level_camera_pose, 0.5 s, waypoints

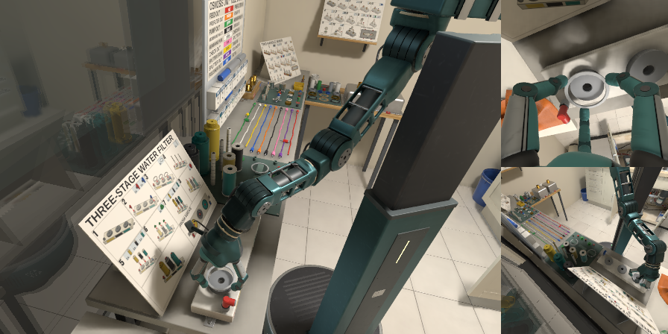R -19 638 445, 0 100 0, 87 0 49, 68, tips 0 -39 153, 39 23 152, -38 22 152. Base. Camera 697, 5 56 82, 100 -9 0
R495659361500600500587500549068t500500500i500500500m500500500 B500500500

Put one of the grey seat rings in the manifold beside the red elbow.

R495663361500600500587500549054t500505499i493496499m507496499
